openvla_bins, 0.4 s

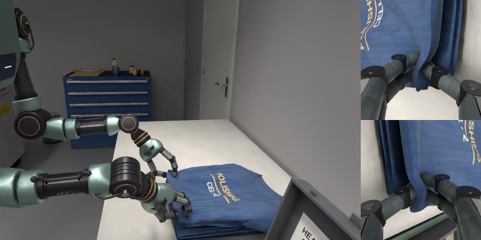R 2 261 730, 54 57 63, 77 -64 -8, 0, tips 0 -9 144, 12 7 147, -12 9 145. L -33 195 935, 64 77 1, -77 64 8, 1, tips 0 9 144, 12 -8 147, -12 -10 147. Base. Camera 559, 2 -95 -31

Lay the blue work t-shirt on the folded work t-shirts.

128 127 128 128 128 128 93 128 89 140 128 167 137 128 159 135 128 127 128 128 128 128 93 128 167 140 128 91 137 128 92 136 128 128 128
